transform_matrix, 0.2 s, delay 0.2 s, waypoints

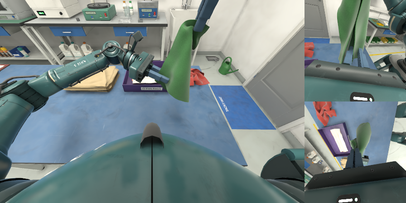R 402 -113 394, 19 10 -98, -98 0 -19, 3. L 398 -51 236, -33 -91 -27, -94 34 0, 16. Base. Head 0 52. Camera 105 0 469, 62 0 -78, 0 -100 0
right matrix: 0.017 -0.981 0.192 0.402 -0.995 0.001 0.097 -0.113 -0.096 -0.193 -0.977 0.394; gripper: 0.003
left matrix: -0.094 -0.940 -0.328 0.398 -0.249 0.341 -0.907 -0.051 0.964 -0.004 -0.266 0.236; gripper: 0.016
base: 0.000 0.000 0.000
head: -0.001 0.900

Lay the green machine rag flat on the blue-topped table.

right matrix: 0.017 -0.981 0.193 0.402 -0.995 0.002 0.097 -0.114 -0.096 -0.193 -0.976 0.393; gripper: 0.000
left matrix: -0.092 -0.941 -0.327 0.401 -0.251 0.339 -0.906 -0.046 0.963 -0.002 -0.268 0.239
head: -0.004 0.899
